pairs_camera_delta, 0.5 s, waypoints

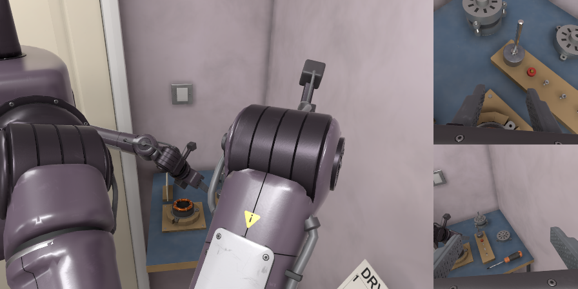R 124 -13 514, 19 -8 98, 98 13 -18, 110. L -60 148 1093, 44 49 76, 73 30 -62, 51. Base. Camera 707, 1 -91 -42

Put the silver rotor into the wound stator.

R: position x=-1 y=+0 z=+0 rotation rx=+0.1 ry=+0.0 rz=-0.1 | L: position x=+67 y=-11 z=+57 rotation rx=+0.3 ry=+9.9 rz=+3.8 grip=-18 | base forward=+0 left=+0 turn_left=+0.0
